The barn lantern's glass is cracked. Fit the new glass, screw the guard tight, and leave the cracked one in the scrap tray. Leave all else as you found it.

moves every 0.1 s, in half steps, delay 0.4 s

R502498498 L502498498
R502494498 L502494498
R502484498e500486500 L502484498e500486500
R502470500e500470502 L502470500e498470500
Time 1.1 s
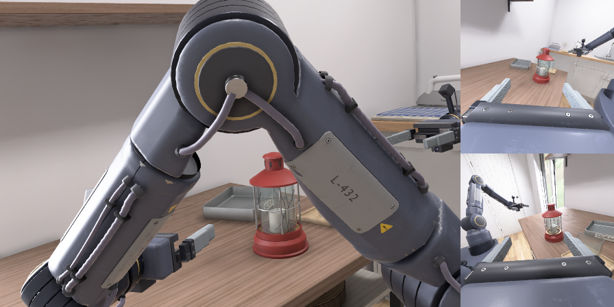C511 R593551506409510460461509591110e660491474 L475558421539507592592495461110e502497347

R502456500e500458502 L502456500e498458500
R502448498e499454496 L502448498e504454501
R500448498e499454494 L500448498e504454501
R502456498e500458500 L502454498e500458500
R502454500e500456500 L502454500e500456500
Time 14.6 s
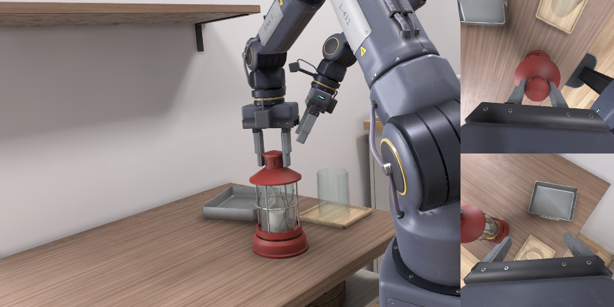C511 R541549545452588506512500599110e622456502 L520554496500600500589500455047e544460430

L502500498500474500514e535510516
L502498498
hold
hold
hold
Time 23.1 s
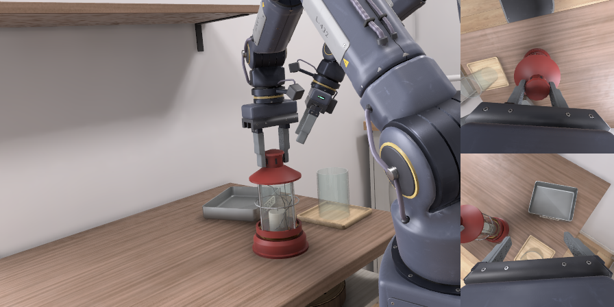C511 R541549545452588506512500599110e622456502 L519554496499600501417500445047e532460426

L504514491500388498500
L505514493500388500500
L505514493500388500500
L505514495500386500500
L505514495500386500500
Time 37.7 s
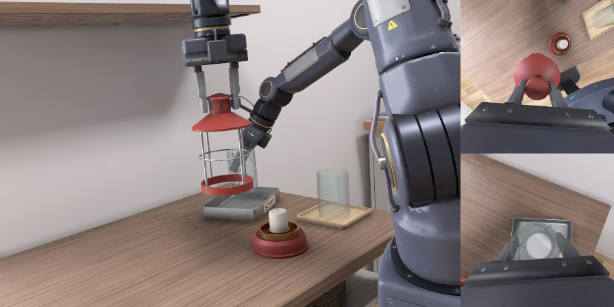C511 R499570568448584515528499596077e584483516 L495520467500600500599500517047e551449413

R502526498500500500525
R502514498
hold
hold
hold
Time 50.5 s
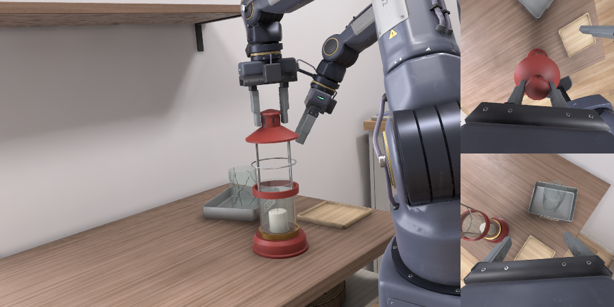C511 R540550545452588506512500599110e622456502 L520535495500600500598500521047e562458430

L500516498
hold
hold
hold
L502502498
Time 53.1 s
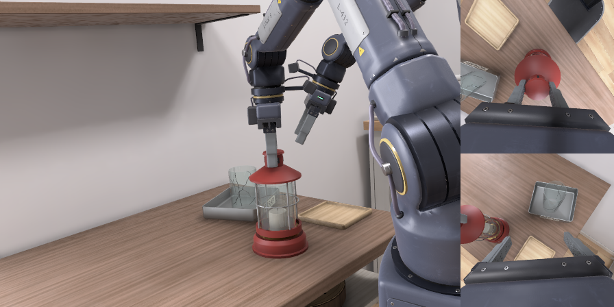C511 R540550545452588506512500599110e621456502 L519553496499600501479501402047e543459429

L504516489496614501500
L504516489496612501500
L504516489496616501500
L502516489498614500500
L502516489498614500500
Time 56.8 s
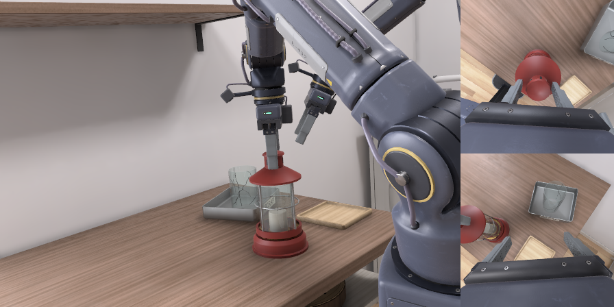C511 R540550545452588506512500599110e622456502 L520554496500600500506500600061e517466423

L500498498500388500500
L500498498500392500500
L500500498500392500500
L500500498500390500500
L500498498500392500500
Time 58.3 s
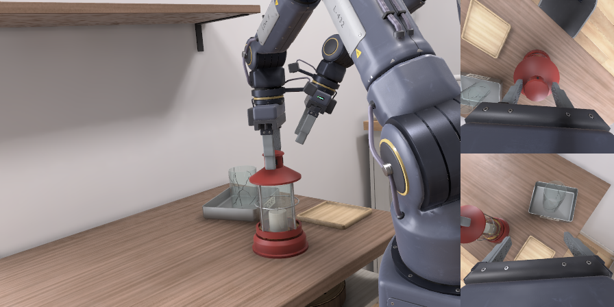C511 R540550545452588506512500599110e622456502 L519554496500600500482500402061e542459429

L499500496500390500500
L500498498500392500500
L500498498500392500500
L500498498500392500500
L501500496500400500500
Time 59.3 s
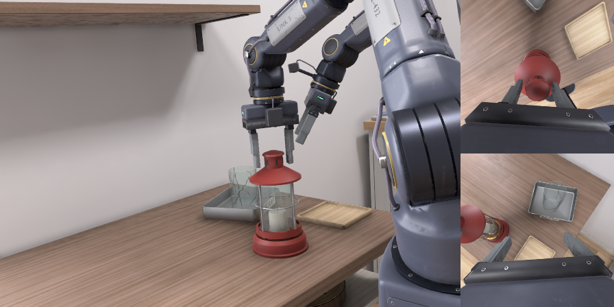C511 R540550545452588506512500599110e621455502 L520554496500600500597500525061e561463438

L500498498500502500460
L500498498500500502460
L499498496500500502460
L499498496500500500490
L499498496500500500490
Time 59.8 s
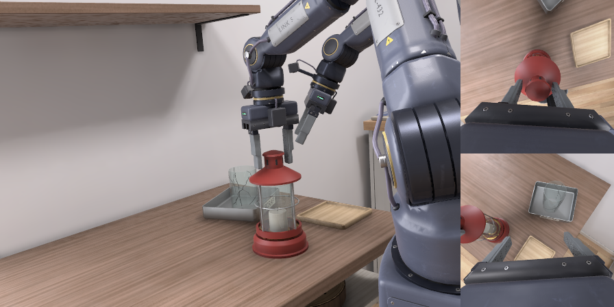C511 R540550545452588506512500599110e621455502 L519554496500600500594500535059e562464438

L499498496500500500490
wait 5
L499506496
L499514496500508500500
L499516496500544500500
L499516496500584500500
L499516496500606500500
L499516496500610500500
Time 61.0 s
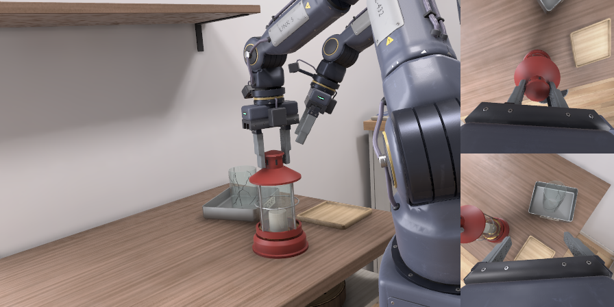C511 R540550545452588506512500599110e621455502 L520554496500600500594500535047e562464438

L499516496500612500500
L499516496500610500500
L499516496500610500500
L499516496500610500500
L499516496500610500500
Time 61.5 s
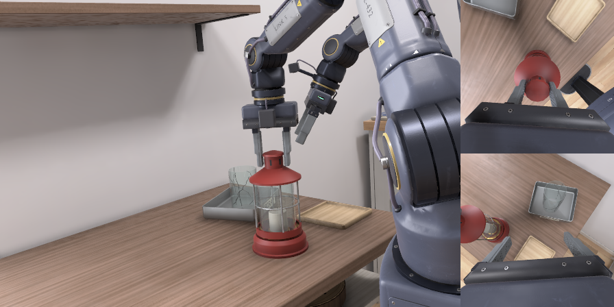C511 R540550545452588506512500599110e621456502 L520554496500600500594500465047e555461435

L499516496500610500500
L499516496500610500500
L499516496500612500500
L499516496500610500500
L499514496500610500500
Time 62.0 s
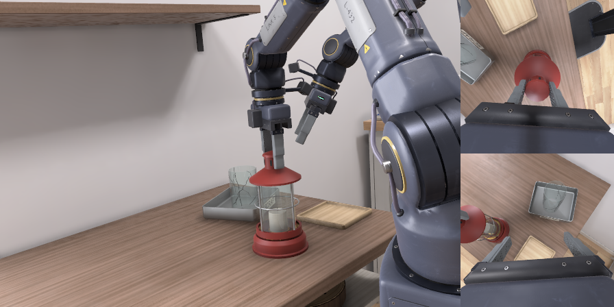C511 R540550545452588506512500599110e621456502 L520555496500600500520500402047e545460431

L499514496498610500500
L499514496498610500500
L499514496498610500500
L499514496500610500500
L499514496500610500500
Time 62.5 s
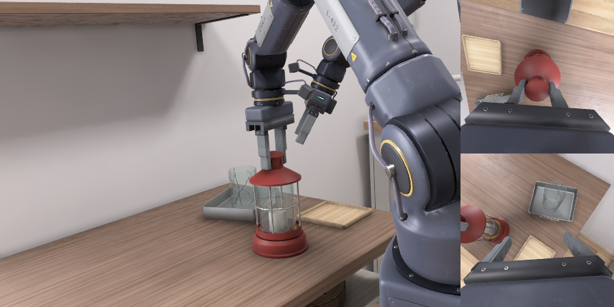C511 R540550545452588506512500599110e621456502 L520555496500600501428500431047e536460428

L499514496500612502500
L499514496500608502500
L499514496500610502500
L499514496500612502500
L499514496500610502500
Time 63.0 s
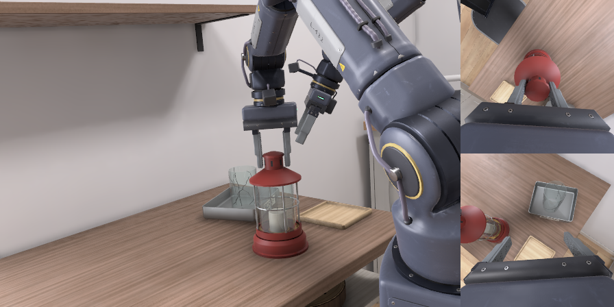C511 R540550545452588506512500599110e621456502 L520555496500600500403500525047e527462425

L499514496500612502500
L499514496500610500500
L499514496500612500500
L499514496500612500500
L499514496500612500500
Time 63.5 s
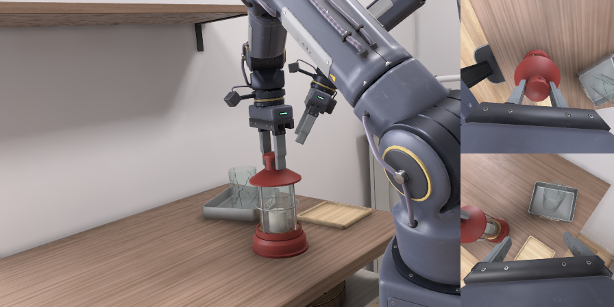C511 R540550545452588506512500599110e621456502 L520555496500600500469500595047e519466424

L499514496500608500500
L499514496500594500500
L499514496500576500500
L499514496498562500500
L499514496498548500500
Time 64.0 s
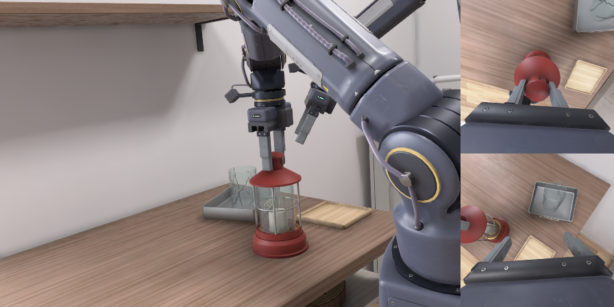C511 R540550545452588506512500599110e621456502 L520555496500600500563500578047e512470422

L501514496498532500500
hold
hold
L501504496
L501498494500504500517
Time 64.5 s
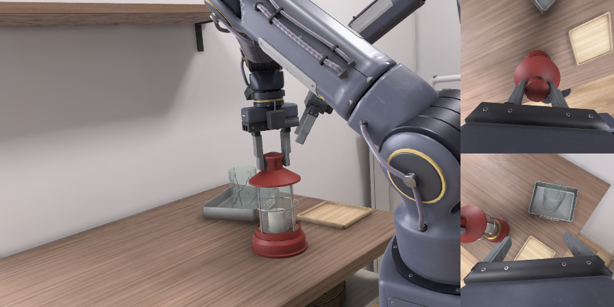C511 R540550545452588506512500599110e621456502 L519555496500600500597500525047e508474422

L501496496
hold
hold
hold
hold
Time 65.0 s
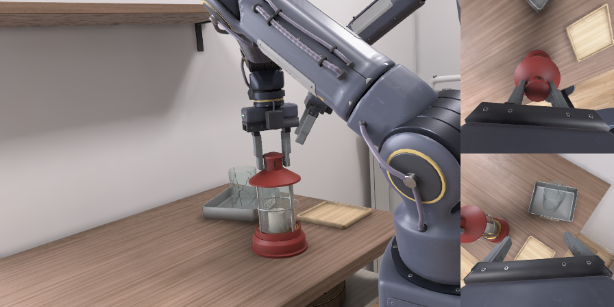C511 R540550545452588506512500599110e621456502 L519555496500600500598500519047e507474422

L502494498500500500508
L502464498
L503432495502500500510
L511424482507494503500
L522438466511486504508
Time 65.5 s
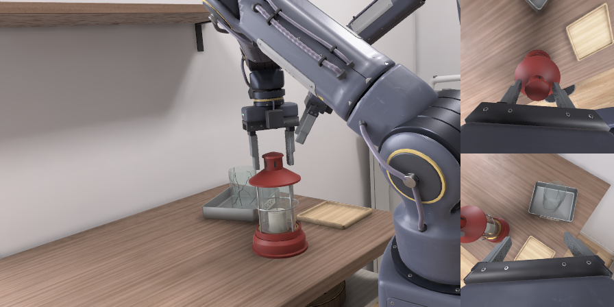C511 R540549545452588506512500599110e622455502 L519555496500600500598500519064e507474422

L532464450518478507500
L538482440522472508508
L541492434522472510500
L543494433522472510508
L541494436522472508500
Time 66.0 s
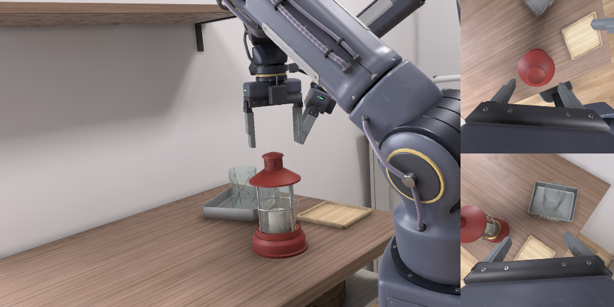C511 R540550545452588506512500599110e622455502 L522541493498600504597501523090e511466414

L538494440522474508504
L531496448518478507500
L524496461513484504500
L513498479509490503500
L504498491
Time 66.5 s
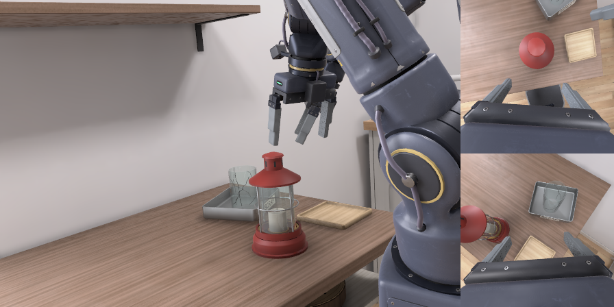C511 R540549545452588506512500599110e621456502 L531539478487597521589502545106e521453393

hold
hold
hold
hold
L502500500
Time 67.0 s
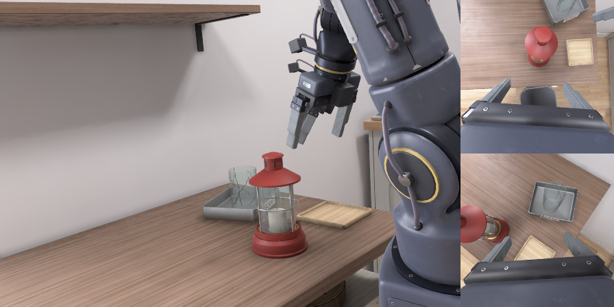C511 R540550545452588506512500599110e621456502 L537538468478592531581500559110e528449383

hold
hold
L502498498
hold
hold
hold
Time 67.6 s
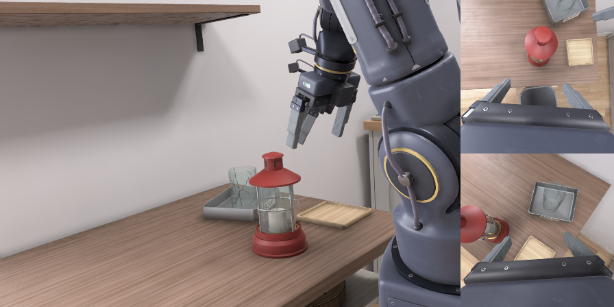C511 R540550545452588506512500599110e621456502 L537538468478593531581500559110e528449383

hold
hold
hold
hold
hold
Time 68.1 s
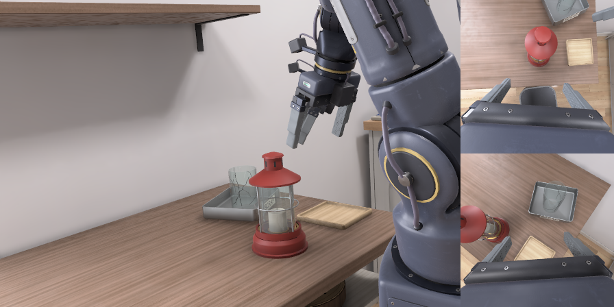C511 R540550545452588506512500599110e621456502 L537538468478593531581500559110e528449383

hold
hold
hold
hold
hold
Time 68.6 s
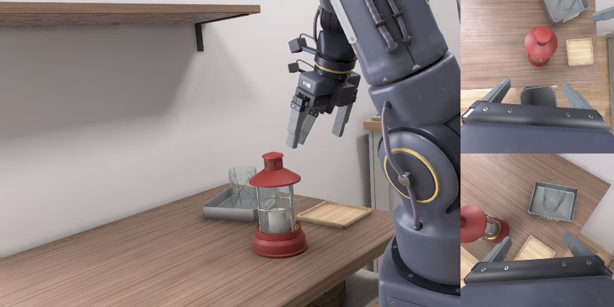C511 R540550545452588506512500599110e621456502 L537538468478593531581500559110e528449383

done
